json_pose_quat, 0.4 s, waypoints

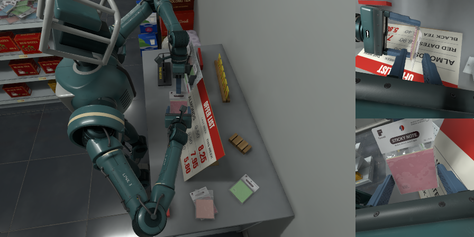R 345 -36 233, 15 91 -37, 99 -17 0, 82. L 351 7 322, -7 -36 -93, 15 92 -37, 30. Base. Camera 259 -604 993, 8 56 -82, 99 -14 0
{"right": {"position": [0.345, -0.036, 0.233], "rotation": [0.362, -0.633, -0.535, -0.427], "gripper": 0.082}, "left": {"position": [0.351, 0.007, 0.322], "rotation": [0.018, -0.082, -0.979, 0.187], "gripper": 0.030}, "base": [0.000, 0.000, 0.000]}

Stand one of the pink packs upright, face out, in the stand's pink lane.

{"right": {"rotation": [0.362, -0.634, -0.535, -0.426], "gripper": 0.068}, "left": {"position": [0.350, -0.002, 0.296], "rotation": [0.018, -0.082, -0.978, 0.191]}}
